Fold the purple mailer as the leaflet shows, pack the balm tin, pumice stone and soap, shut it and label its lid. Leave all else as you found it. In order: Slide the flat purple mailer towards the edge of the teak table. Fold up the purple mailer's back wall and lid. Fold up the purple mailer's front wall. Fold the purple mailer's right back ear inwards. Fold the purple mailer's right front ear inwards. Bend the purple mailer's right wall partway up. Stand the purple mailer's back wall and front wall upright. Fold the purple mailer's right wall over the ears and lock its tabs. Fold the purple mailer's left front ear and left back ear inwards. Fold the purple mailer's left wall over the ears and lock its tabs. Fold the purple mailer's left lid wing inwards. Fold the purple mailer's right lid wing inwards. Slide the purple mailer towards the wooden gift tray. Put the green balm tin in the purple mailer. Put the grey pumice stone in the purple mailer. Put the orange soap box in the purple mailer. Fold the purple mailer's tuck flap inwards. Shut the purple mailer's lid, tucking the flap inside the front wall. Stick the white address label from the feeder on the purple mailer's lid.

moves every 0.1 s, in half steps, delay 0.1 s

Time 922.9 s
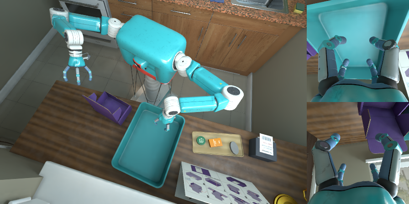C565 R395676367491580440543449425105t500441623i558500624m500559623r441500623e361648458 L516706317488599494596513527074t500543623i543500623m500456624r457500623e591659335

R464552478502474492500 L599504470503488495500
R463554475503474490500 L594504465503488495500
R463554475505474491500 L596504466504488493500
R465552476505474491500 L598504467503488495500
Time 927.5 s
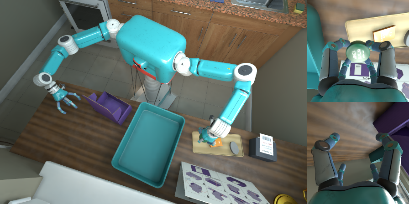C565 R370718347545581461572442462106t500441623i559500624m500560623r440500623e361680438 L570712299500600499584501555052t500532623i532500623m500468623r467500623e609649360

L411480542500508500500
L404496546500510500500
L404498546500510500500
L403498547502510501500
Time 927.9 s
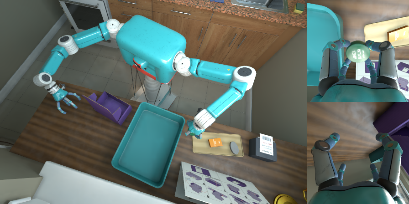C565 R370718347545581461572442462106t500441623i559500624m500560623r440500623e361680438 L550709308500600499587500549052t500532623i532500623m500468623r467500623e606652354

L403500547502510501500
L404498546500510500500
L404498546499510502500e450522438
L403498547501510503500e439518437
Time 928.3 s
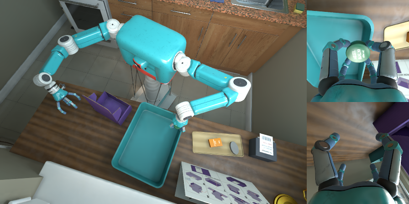C565 R370718347545581461572442462106t500441623i559500624m500560623r440500623e361680438 L529710318500600499591500542052t500532623i532500623m500468623r467500623e598657341

L403496547500510500500
L404498546500510500500
L404498546502510501500
L403498547501510503500
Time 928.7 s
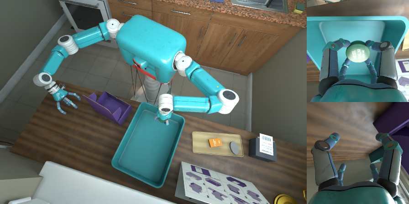C565 R370718347545581461572442462106t500441623i559500624m500560623r440500623e361680438 L508710328500600500594500535052t500532623i532500623m500468623r467500623e580662327

L403498547499510502500
L403496547500510500500e391506465
L403498547500508500500
L405500548500508500500
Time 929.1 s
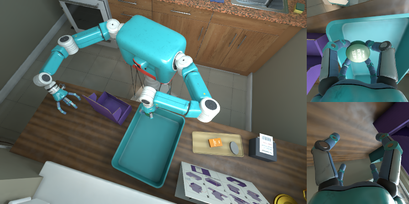C565 R370718347545581462572442462106t500441623i559500624m500560623r440500623e361680438 L489710336500600500596500529052t500532623i532500623m500468623r467500623e563664320

L405504548501506503500
L407508549501504503500
L408512552
L409514553
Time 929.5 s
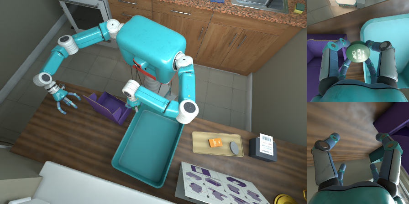C565 R370718347545581461572442462106t500441623i559500624m500560623r440500623e361680438 L469712347500600500597500525052t500532623i532500623m500468623r467500623e538666318

L409516553
L409518553
L411518542e408502539
L422520501
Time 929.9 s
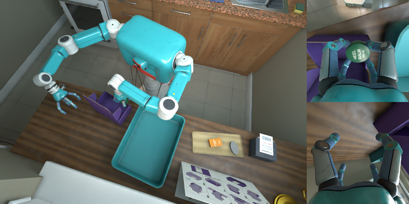C565 R370718347545581461572442462106t500441623i559500624m500560623r440500623e361680438 L446716359500600500597500525052t500532623i532500623m500468623r467500623e511669326

L434526457
L456548439
L471564445
L485576469
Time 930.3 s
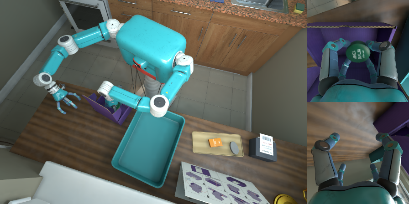C565 R370718347545581461572442462106t500441623i559500624m500560623r440500623e361680438 L436724350500600501597500526052t500532623i532500623m500468623r467500623e506672328

L497576489
L500562500
L502540501
L502518501
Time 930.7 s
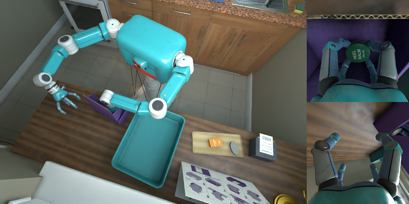C565 R370718347545581461572442462106t500441623i559500624m500560623r440500623e361680438 L435740347500600501597500526052t500532623i532500623m500468623r467500623e505682329

hold
hold
hold
hold
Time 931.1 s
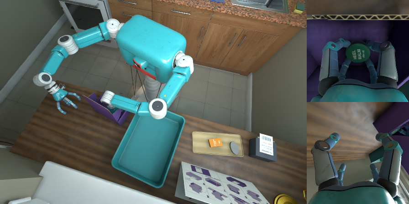C565 R370718347545581461572442462106t500441623i559500624m500560623r440500623e361680438 L435741347499600500597501525052t500532623i532500623m500468623r467500623e505683329

hold
L504496502
hold
hold
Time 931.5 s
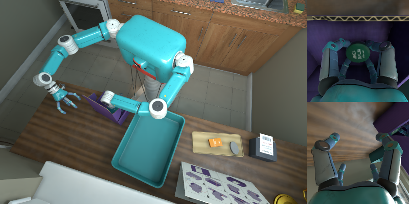C565 R370718347545581461572442462106t500441623i559500624m500560623r440500623e361680438 L435741347499600500597501525052t500532623i532500623m500468623r467500623e505683329

hold
Lt500494498i491500498m500509498r509500498
Lt500501500i499500500m500501500r501500500
Lt500502500i501500500m500499500r499500500
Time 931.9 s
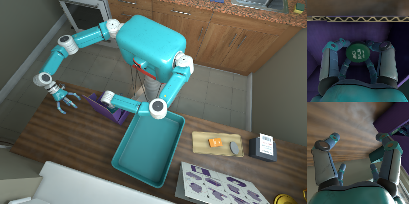C565 R370718347545581461572442462106t500441623i559500624m500560623r440500623e361680438 L435741347499600500597501526052t500533623i532500623m500467623r467500623e505683328

Lt500503500i503500500m500497500r497500500
Lt500503500i504500500m500496500r496500500
Lt500505500i506500500m500494500r495500500
hold
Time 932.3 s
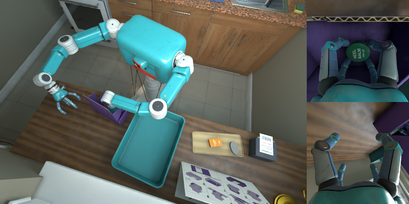C565 R370718347545581461572442462106t500441623i559500624m500560623r440500623e361680438 L435741347499600500597501526061t500537623i537500623m500463623r463500623e505683328

Li503500500m500497500
hold
hold
hold
hold
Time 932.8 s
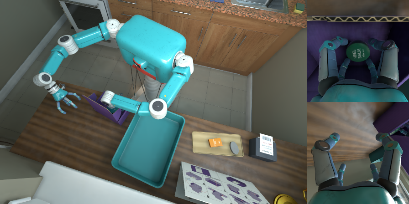C565 R370718347545581461572442462106t500441623i559500624m500560623r440500623e361680438 L435741347499600500597501526066t500540623i539500623m500461623r461500623e505683328

L501450503t500506500i506500500m500494500r494500500
L503406506e499446497
L510394524e504438497
L520412543i503500500r497500500
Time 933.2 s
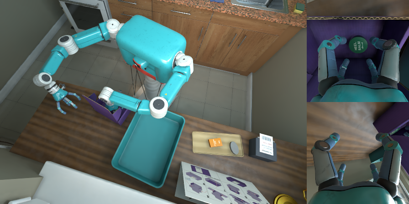C565 R370718347545581461572442462106t500441623i559500624m500560623r440500623e361680438 L435729348499600500597501526075t500544623i544500623m500456623r456500623e506677328

L538434560501502498500
L558458564
L578470524
L589476478
